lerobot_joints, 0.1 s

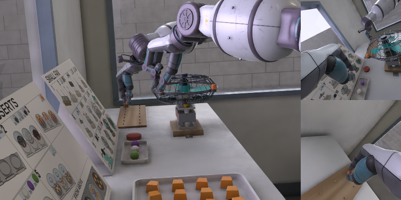R joints 130 49 -100 85 56 -86 96, 899 -410 54, 0 0 -100, 55 -83 0, 1, tips 21 42 153, 24 72 155, 9 54 86. L joints 133 64 -89 116 89 -38 7, 743 144 206, 24 -26 -94, -62 70 -35, 0, tips 21 -44 153, 24 -72 155, 8 -54 93. Torso joints 279. Base. Camera 707 1263 386, 5 -98 -20, -100 -4 -5
{"right_j1.pos": 130.2, "right_j2.pos": 49.2, "right_j3.pos": -99.8, "right_j4.pos": 85.2, "right_j5.pos": 55.8, "right_j6.pos": -86.0, "right_j7.pos": 95.6, "right_grip.pos": 0, "right_thumb_x.pos": 21.5, "right_thumb_y.pos": 42.2, "right_thumb_z.pos": 153.3, "right_index_x.pos": 24.3, "right_index_y.pos": 72.2, "right_index_z.pos": 155.4, "right_middle_x.pos": 8.9, "right_middle_y.pos": 54.1, "right_middle_z.pos": 86.5, "left_j1.pos": 132.9, "left_j2.pos": 63.8, "left_j3.pos": -89.3, "left_j4.pos": 116.4, "left_j5.pos": 89.0, "left_j6.pos": -37.6, "left_j7.pos": 7.5, "left_grip.pos": 0, "left_thumb_x.pos": 21.3, "left_thumb_y.pos": -44.3, "left_thumb_z.pos": 153.0, "left_index_x.pos": 24.2, "left_index_y.pos": -71.5, "left_index_z.pos": 155.0, "left_middle_x.pos": 8.4, "left_middle_y.pos": -54.4, "left_middle_z.pos": 92.7, "t1.pos": 278.9, "forward.pos": 0.0, "left.pos": 0.0, "turn_left.pos": 0.0}

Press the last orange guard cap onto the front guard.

{"right_j1.pos": 130.7, "right_j2.pos": 49.2, "right_j3.pos": -99.2, "right_j4.pos": 85.1, "right_j5.pos": 56.2, "right_j6.pos": -86.8, "right_j7.pos": 94.8, "right_grip.pos": 0, "right_thumb_x.pos": 22.1, "right_thumb_y.pos": 47.3, "right_thumb_z.pos": 152.2, "right_index_x.pos": 25.0, "right_index_y.pos": 67.1, "right_index_z.pos": 154.1, "right_middle_x.pos": 8.8, "right_middle_y.pos": 54.1, "right_middle_z.pos": 86.3, "left_j1.pos": 132.9, "left_j2.pos": 63.7, "left_j3.pos": -89.3, "left_j4.pos": 116.3, "left_j5.pos": 89.0, "left_j6.pos": -37.6, "left_j7.pos": 7.5, "left_grip.pos": 0, "left_thumb_x.pos": 21.3, "left_thumb_y.pos": -44.3, "left_thumb_z.pos": 153.0, "left_index_x.pos": 24.3, "left_index_y.pos": -71.6, "left_index_z.pos": 155.0, "left_middle_x.pos": 8.3, "left_middle_y.pos": -54.3, "left_middle_z.pos": 92.7, "t1.pos": 278.8, "forward.pos": 0.0, "left.pos": 0.1, "turn_left.pos": 0.0}
